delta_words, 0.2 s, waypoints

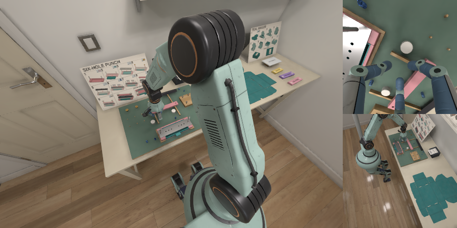R -88 610 405, -1 100 1, -43 -1 90, 36, tips 0 -27 146, 22 13 146, -22 13 146. Base. Head -26 56. Camera 1469, 0 83 56, 100 0 0

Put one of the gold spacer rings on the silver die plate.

R left 46 down 3 away 30 tipleft 1 close 18t500509497i489494495m511494495 B500500500
